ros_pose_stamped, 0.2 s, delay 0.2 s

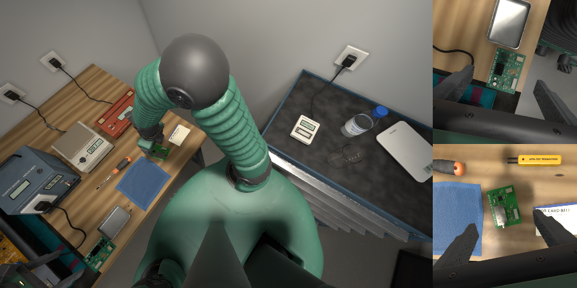R 438 -90 137, 24 7 -97, 31 -95 1, 88. L 352 392 151, 3 -25 -97, -99 -14 1, 96. Base. Head -52 69. Camera 67 -42 819, 22 -29 -93, -79 -61 0
right_pose: {position: {x: 0.4382, y: -0.0903, z: 0.1367}, orientation: {x: -0.980, y: -0.156, z: -0.123, w: 0.017}}
right_gripper: {position: 0.0880}
left_pose: {position: {x: 0.3521, y: 0.3917, z: 0.1509}, orientation: {x: 0.750, y: -0.649, z: 0.095, w: 0.086}}
left_gripper: {position: 0.0960}
base: {forward: 0.0000, left: 0.0000, turn_left: 0.000}
head: {pan: -0.909, tilt: 1.200}

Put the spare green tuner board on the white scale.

right_pose: {position: {x: 0.4408, y: -0.0851, z: 0.1001}, orientation: {x: -0.979, y: -0.157, z: -0.128, w: 0.019}}
left_pose: {position: {x: 0.3467, y: 0.4118, z: 0.0983}, orientation: {x: 0.724, y: -0.676, z: 0.094, w: 0.093}}
